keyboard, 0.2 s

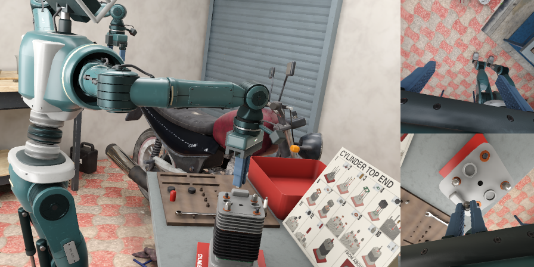R 137 362 967, 0 100 2, -49 1 -87, 12. L -335 221 1822, 0 100 0, 57 0 -82, 110. Base. Camera 592, 3 26 97, 99 -12 0

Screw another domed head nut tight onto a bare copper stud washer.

R> d21 f1 s41 q1 x12
